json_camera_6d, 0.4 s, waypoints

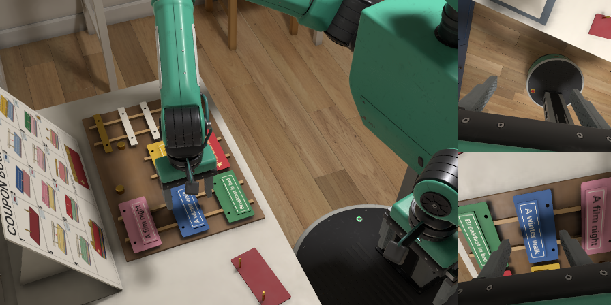R -83 91 1262, 0 66 75, -93 27 -24, 74. L 282 179 945, 0 66 75, -55 -63 56, 110. Base. Camera 1059, 0 -66 -75
{"right": {"position": [-0.083, 0.091, 1.262], "rotation": [0.357, 0.705, -0.613, -0.934, 0.268, -0.236], "gripper": 0.074}, "left": {"position": [0.282, 0.179, 0.945], "rotation": [-0.838, 0.410, -0.359, -0.545, -0.627, 0.556], "gripper": 0.110}, "base": [0.000, 0.000, 0.000]}

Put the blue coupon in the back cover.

{"right": {"position": [-0.090, 0.114, 1.282], "rotation": [0.357, 0.705, -0.613, -0.934, 0.269, -0.236], "gripper": 0.074}, "left": {"position": [0.282, 0.179, 0.945], "rotation": [-0.838, 0.410, -0.359, -0.545, -0.628, 0.556], "gripper": 0.110}, "base": [0.000, 0.000, 0.000]}
